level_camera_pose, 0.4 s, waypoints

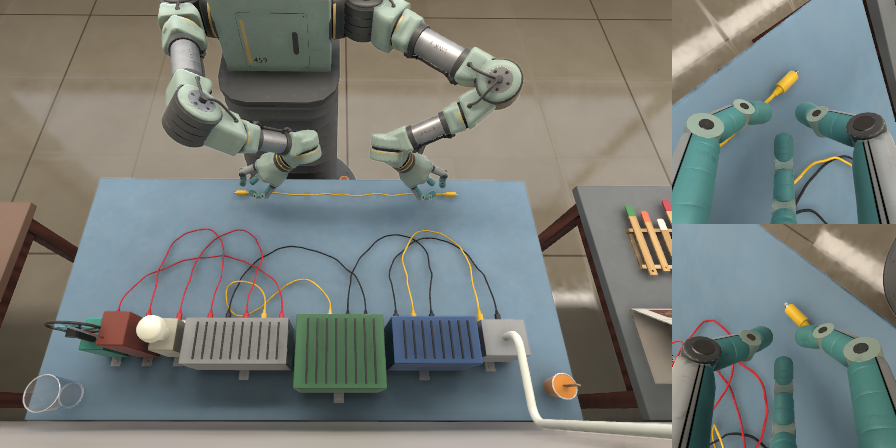R -236 944 578, -69 73 -2, 72 69 2, 24, tips 0 -20 146, 17 10 147, -17 10 147. L 291 947 578, 68 74 -2, 74 -68 -3, 24, tips 0 20 147, 17 -10 147, -17 -10 146. Base. Camera 1007, 1 90 44, 100 -1 0
R441736395431573498572569502024t500500500i500500500m500500500 L573737395568574498574432497024t500500500i500500500m500500500 B500500500

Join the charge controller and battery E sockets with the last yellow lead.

R442740397431573500573569500023t500499501i499500500 L575741397568573500573432500024
